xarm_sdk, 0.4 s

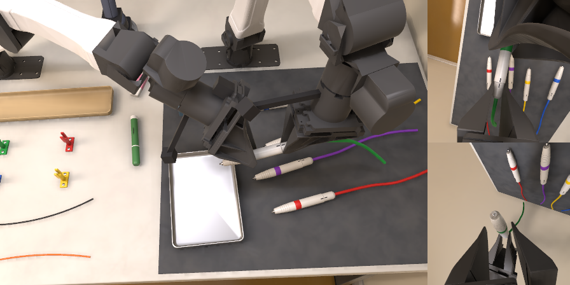R 410 291 176, 34 85 -41, -85 8 -53, 42. L 402 352 192, 16 -12 -98, -98 -8 -16, 16. Camera 672 244 758, -44 -2 -90, 3 100 -4
right.set_servo_cartesian([409.9, 291.1, 175.6, -128.1, 47.9, -51.8])
right.set_gripper_position(476)
left.set_servo_cartesian([401.6, 352.1, 191.9, -171.0, -7.3, -86.7])
left.set_gripper_position(186)

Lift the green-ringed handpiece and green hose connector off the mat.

right.set_servo_cartesian([410.7, 293.4, 174.0, -128.1, 47.9, -51.8])
left.set_servo_cartesian([401.7, 352.3, 191.9, -171.1, -7.3, -86.7])
left.set_gripper_position(72)
